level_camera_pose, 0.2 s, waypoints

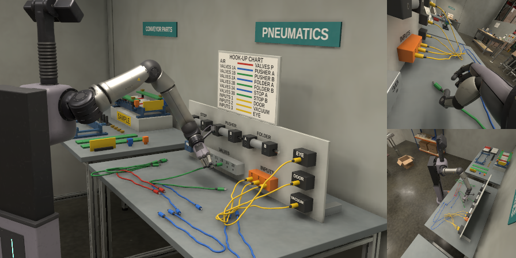R 84 555 1695, 48 87 -6, 1 -7 -100, 16, tips 14 20 90, 14 59 91, 6 36 62, -8 34 56. Base. Camera 1488, 0 23 97, 100 -1 0
R521639674548587494501493400016t500500500i500500500m500500500r500500500 B500500500

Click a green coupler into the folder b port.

R522646670549587495493499400016
